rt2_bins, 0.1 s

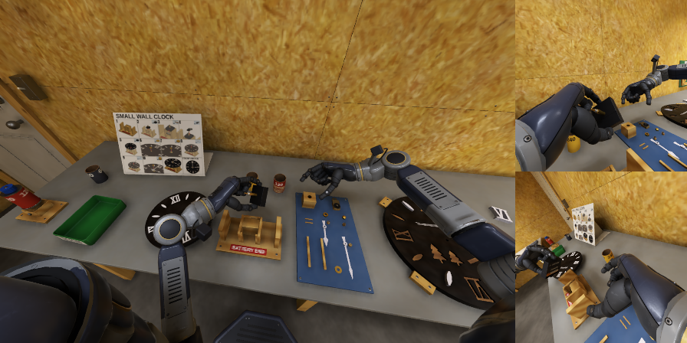R 505 -115 199, -55 67 -50, 79 61 -6, 50, tips 14 2 124, 15 91 126, 6 43 74, -10 41 66, -21 39 60. L 426 62 226, 37 -75 -56, -77 9 -63, 33, tips 15 -14 124, 15 -79 125, 6 -45 62, -10 -43 56, -22 -41 51. Base. Camera 114 11 635, 70 10 -70, 15 -99 0

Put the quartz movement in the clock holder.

0 131 122 123 123 118 137 121 128 128 128 128 128 128 128 128 128 128 128 128 128 128 128 127 129 124 136 135 132 208 128 128 128 128 128 128 128 128 128 128 128 128 128 128 128 128 128 128
